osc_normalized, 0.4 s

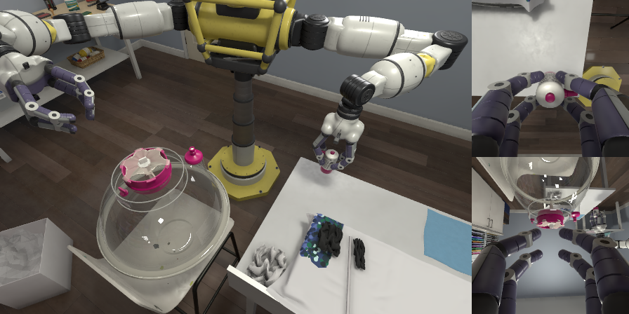R 891 -182 1196, 9 86 -50, -99 10 0, 40, tips 29 -33 234, 29 33 234, -29 32 234, -29 -33 235. L 425 567 812, 8 -2 -100, -16 -99 1, 25, tips 31 24 234, 29 -27 234, -29 -19 233, -29 17 233. Camera 1269 477 1655, -62 -26 -74, -37 93 -2

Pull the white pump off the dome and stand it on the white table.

[0.000, 0.001, 0.000, 0.000, 0.000, 0.000, 0.59, 0.000, 0.000, 0.000, 0.000, 0.000, 0.000, 0.000, 0.000, 0.000, 0.000, 0.000, 0.000, -0.040, 0.047, -0.449, 0.000, 0.000, 0.000, 0.90, 0.000, 0.000, 0.000, 0.000, 0.000, 0.000, 0.000, 0.000, 0.000, 0.000, 0.000, 0.006]
